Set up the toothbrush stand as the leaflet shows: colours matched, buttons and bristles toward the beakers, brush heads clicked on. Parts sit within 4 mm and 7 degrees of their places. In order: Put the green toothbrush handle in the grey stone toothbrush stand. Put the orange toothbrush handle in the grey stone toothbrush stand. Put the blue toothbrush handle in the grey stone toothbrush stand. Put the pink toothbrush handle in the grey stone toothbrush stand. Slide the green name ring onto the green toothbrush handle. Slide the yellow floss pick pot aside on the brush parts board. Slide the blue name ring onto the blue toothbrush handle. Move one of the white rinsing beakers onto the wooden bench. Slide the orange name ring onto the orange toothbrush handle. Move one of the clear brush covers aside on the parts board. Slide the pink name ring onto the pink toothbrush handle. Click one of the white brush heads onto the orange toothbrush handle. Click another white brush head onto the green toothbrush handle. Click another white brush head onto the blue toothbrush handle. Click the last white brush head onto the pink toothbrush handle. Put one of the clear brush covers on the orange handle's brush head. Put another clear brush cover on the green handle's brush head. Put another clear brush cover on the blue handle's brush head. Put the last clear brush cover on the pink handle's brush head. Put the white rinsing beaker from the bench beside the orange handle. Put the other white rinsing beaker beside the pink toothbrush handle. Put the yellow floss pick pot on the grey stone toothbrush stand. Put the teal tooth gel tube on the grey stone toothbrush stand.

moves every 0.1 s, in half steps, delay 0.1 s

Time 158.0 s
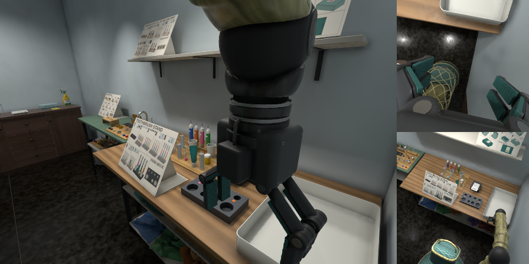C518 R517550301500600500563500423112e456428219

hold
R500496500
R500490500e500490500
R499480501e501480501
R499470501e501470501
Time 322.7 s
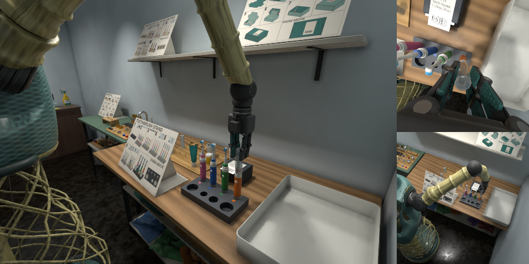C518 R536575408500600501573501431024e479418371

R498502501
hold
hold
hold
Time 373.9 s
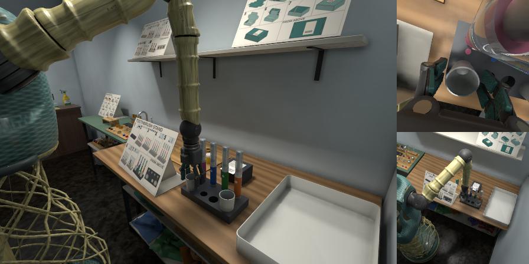C518 R490613426500600501573501431072e481435420

R498460501
R498432501500506500500
R496408505500512500500
R496396508500520500478
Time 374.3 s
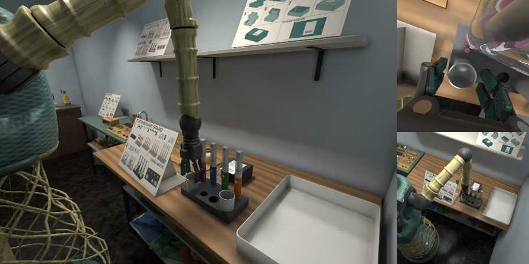C518 R490602426500600501571501429072e475422415

R496394512500528500500
R500396517500532500500e442416462
R503396522498534501500
R507402532498536501500
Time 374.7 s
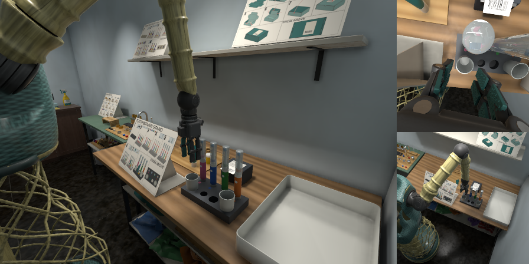C518 R490576430500600501551501414050e462403407

R513408547500540500500
R519428567500542500500
R525456585499542503500
R528488597499542503500
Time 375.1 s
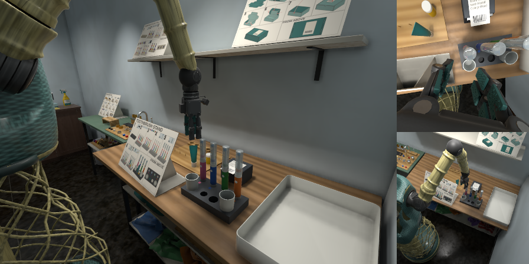C518 R493561441501600501526501404050e451394412

R531514598500540500500
R532536592500542500500
R532554582502546499500
R535568571502550499500
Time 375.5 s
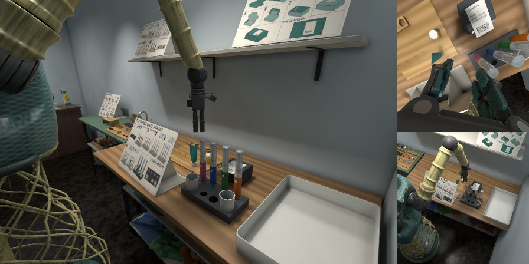C518 R501567464500600500489500401050e451404432

R538578561502552499500
R537580560502550499500e525582571
R534578564502548499500e519582567
R529574567502544499500
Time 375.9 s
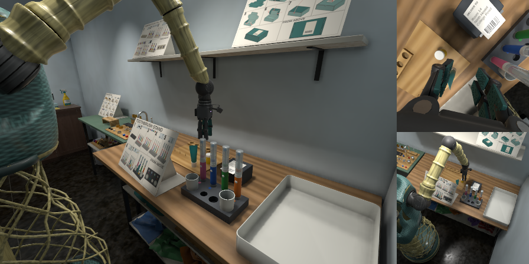C518 R509584478499600500452500412050e455422449

R526574569502540499500
R518574565501532497500
R509574555501522497500
R497562538502512499500
